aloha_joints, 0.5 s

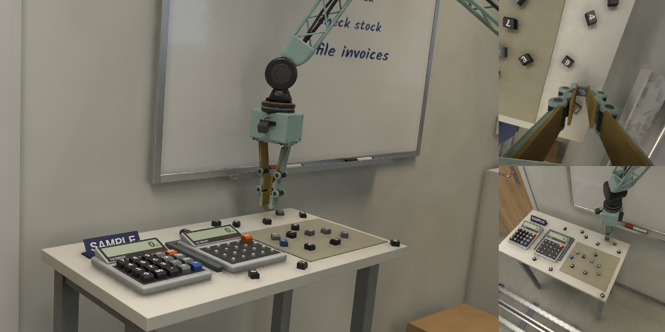R joints 46 49 99 0 31 -56, 587 -586 852, 0 -1 -100, 16 -99 1, 19. Torso joints 151. Base. Camera 1762 560 1248, -68 -71 -19, -73 68 8
[0.811, 0.862, 1.732, -0.002, 0.540, -0.974, 0.11, 0.151, 0.000, 0.000, 0.000]

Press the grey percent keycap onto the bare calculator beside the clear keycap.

[0.688, 0.845, 1.690, 0.000, 0.610, -0.289, 0.00, 0.152, 0.000, 0.000, 0.000]
